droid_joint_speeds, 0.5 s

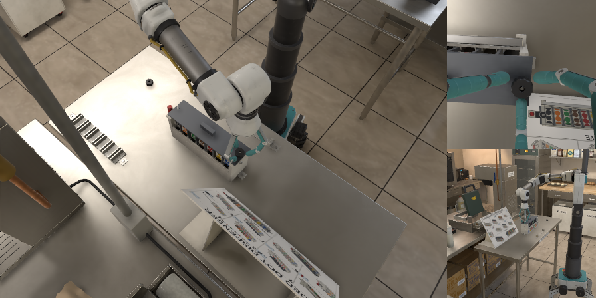R joints 83 16 -102 79 -95 75 -163, 518 40 134, 0 -1 -100, 67 74 0, 34, tips 0 -24 199, 20 12 199, -20 11 200. Torso joints 537. Base. Camera 964 184 998, -44 -19 -88, -42 91 1

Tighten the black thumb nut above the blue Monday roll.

[0.00, 0.00, 0.00, 0.00, 0.00, 0.00, 0.00, 0.95, 0.000, 0.017, -0.002, -0.020, -0.014, -0.004, 0.018, -0.010, -0.004, 0.000, 0.000, 0.000, 0.000]
